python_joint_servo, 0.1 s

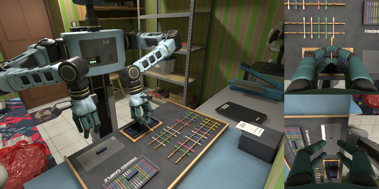R joints 74 45 -71 99 -100 99 40, 490 -191 145, 0 0 -100, -98 -21 0, 26, tips 19 -21 131, 19 21 131, -19 21 131, -19 -21 131. L joints 95 22 -110 105 -111 74 11, 479 48 80, 34 7 -94, 21 -98 0, 0, tips 19 6 131, 19 -6 131, -19 -9 132, -19 8 131. Torso joints 713. Base. Camera 986 -249 492, -78 45 -43, 51 86 -4
right.servo_j([1.300, 0.779, -1.243, 1.727, -1.742, 1.733, 0.692])
right.gripper.move(0.026)
right.move_thumb(0.019, -0.021, 0.131)
right.move_index(0.019, 0.021, 0.131)
right.move_middle(-0.019, 0.021, 0.131)
right.move_ring(-0.019, -0.021, 0.131)
left.servo_j([1.661, 0.384, -1.919, 1.833, -1.942, 1.293, 0.189])
left.gripper.move(0.000)
left.move_thumb(0.019, 0.006, 0.131)
left.move_index(0.019, -0.006, 0.131)
left.move_middle(-0.019, -0.009, 0.132)
left.move_ring(-0.019, 0.008, 0.131)
torso.move(0.713)
base.move(0.000, 0.000, 0.000)

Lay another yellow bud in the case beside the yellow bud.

left.servo_j([1.631, 0.323, -1.901, 1.872, -1.916, 1.323, 0.275])
left.move_thumb(0.019, 0.002, 0.129)
left.move_index(0.019, -0.001, 0.129)
left.move_middle(-0.019, -0.003, 0.130)
left.move_ring(-0.019, 0.002, 0.129)
